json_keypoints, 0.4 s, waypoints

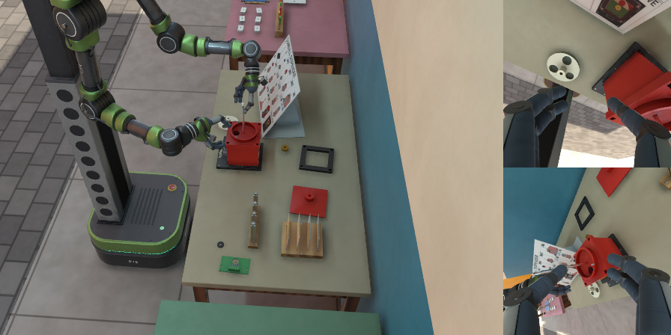R 510 -215 257, 63 46 -62, -33 -56 -76, 58, tips 0 -38 145, 12 37 147, -12 37 146. L 548 72 163, -31 -18 -93, 48 -88 1, 58, tips 0 39 146, 12 -38 147, -12 -35 146. Base. Camera 727 -1545 1538, -6 67 -74, 100 8 0
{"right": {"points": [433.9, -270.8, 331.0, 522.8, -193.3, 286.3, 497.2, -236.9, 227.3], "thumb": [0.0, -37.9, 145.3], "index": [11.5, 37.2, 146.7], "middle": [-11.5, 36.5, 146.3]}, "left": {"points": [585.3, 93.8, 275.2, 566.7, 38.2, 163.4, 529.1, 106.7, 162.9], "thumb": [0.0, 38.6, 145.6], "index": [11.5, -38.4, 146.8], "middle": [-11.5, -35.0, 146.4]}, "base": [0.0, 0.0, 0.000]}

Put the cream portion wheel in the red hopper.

{"right": {"points": [434.2, -271.0, 330.8, 523.1, -193.4, 286.2, 497.4, -237.2, 227.0], "thumb": [0.0, -38.2, 145.4], "index": [11.5, 36.9, 146.7], "middle": [-11.5, 36.9, 146.3]}, "left": {"points": [534.6, 138.5, 199.9, 510.6, 87.2, 90.1, 478.3, 136.6, 89.9], "thumb": [0.0, 27.4, 144.6], "index": [11.5, -27.0, 146.4], "middle": [-11.5, -26.5, 146.0]}, "base": [-0.1, 0.0, 0.000]}
